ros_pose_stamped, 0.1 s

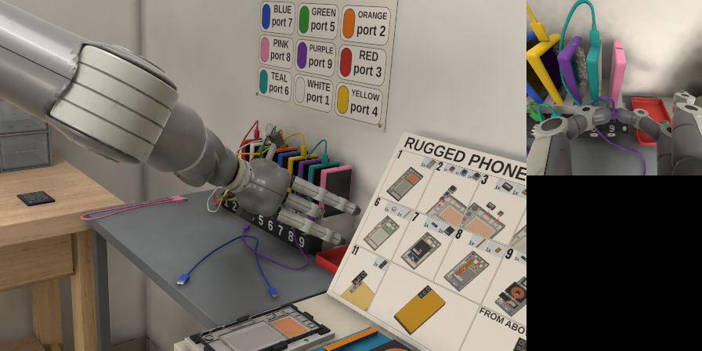R 690 -292 83, 79 -37 -48, -39 -92 6, 7, tips 0 -17 158, 30 106 172, 0 13 161, -30 94 176. Base. Camera -263 -810 473, 80 53 -29, 56 -83 4
pose: {position: {x: 0.6903, y: -0.2922, z: 0.0832}, orientation: {x: 0.846, y: -0.156, z: 0.493, w: 0.129}}
gripper: {position: 0.0070}
thumb: {thumb_x: 0.0000, thumb_y: -0.0171, thumb_z: 0.1585}
index: {index_x: 0.0303, index_y: 0.1058, index_z: 0.1717}
middle: {middle_x: 0.0000, middle_y: 0.0132, middle_z: 0.1607}
ring: {ring_x: -0.0303, ring_y: 0.0941, ring_z: 0.1765}
base: {forward: 0.0000, left: 0.0000, turn_left: 0.000}

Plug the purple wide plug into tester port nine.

pose: {position: {x: 0.6901, y: -0.2925, z: 0.0763}, orientation: {x: 0.849, y: -0.153, z: 0.491, w: 0.122}}
gripper: {position: 0.0000}
thumb: {thumb_x: 0.0000, thumb_y: -0.0052, thumb_z: 0.1511}
index: {index_x: 0.0303, index_y: 0.1078, index_z: 0.1708}
middle: {middle_x: 0.0000, middle_y: -0.0051, middle_z: 0.1498}
ring: {ring_x: -0.0303, ring_y: 0.0942, ring_z: 0.1764}
